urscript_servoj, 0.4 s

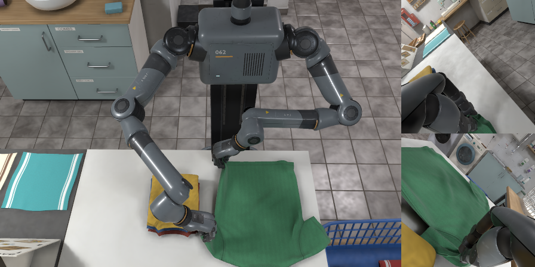R joints 55 47 -54 78 102 -65 -64, 630 -129 80, 8 3 -100, -3 100 3, 0, tips 15 41 124, 24 51 125, 6 52 127, -13 47 121. L joints 33 41 -69 131 47 -62 -4, 325 -60 44, 0 3 -100, 1 100 3, 0, tips 16 -39 124, 24 -53 126, 6 -51 126, -13 -48 121. Torso joints 744. Base. Camera 1137 -100 1284, -60 -3 -80, -1 100 -3
servoj([0.9681, 0.8152, -0.9344, 1.3556, 1.7875, -1.1300, -1.1207]) # right
rq_move(255) # right
set_thumb([0.015, 0.041, 0.124]) # right
set_index([0.024, 0.051, 0.125]) # right
set_middle([0.006, 0.052, 0.127]) # right
set_ring([-0.013, 0.047, 0.121]) # right
servoj([0.5825, 0.7140, -1.2066, 2.2843, 0.8257, -1.0805, -0.0750]) # left
rq_move(255) # left
set_thumb([0.016, -0.039, 0.124]) # left
set_index([0.024, -0.053, 0.126]) # left
set_middle([0.006, -0.051, 0.126]) # left
set_ring([-0.013, -0.048, 0.121]) # left
set_torso([0.744])
set_base([0.000, 0.000, 0.0000])

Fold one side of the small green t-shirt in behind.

servoj([1.0404, 0.7779, -1.0021, 1.4373, 1.6516, -1.0997, -0.8961]) # right
set_thumb([0.019, 0.065, 0.114]) # right
set_index([0.023, 0.040, 0.120]) # right
set_middle([0.006, 0.041, 0.121]) # right
servoj([0.5166, 0.8194, -1.1513, 2.3445, 0.8841, -0.9617, -0.1569]) # left
set_thumb([0.023, -0.079, 0.102]) # left
set_index([0.022, -0.028, 0.114]) # left
set_middle([0.006, -0.036, 0.118]) # left
set_ring([-0.012, -0.047, 0.121]) # left
set_base([0.000, 0.000, -0.0001])
